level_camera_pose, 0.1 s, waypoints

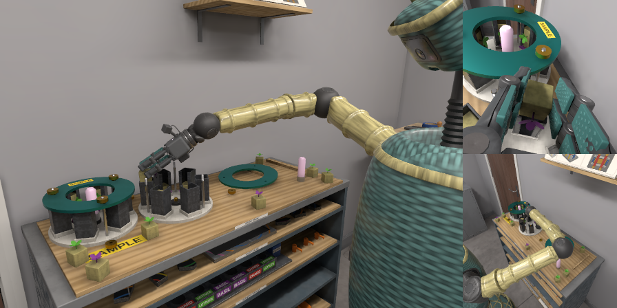R -268 330 981, -81 55 -19, -17 8 98, 35. Base. Camera 1362, 0 28 96, 100 0 0
R433582495419555481483508598035 B500500500

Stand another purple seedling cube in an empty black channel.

R434584494415550484482501598032
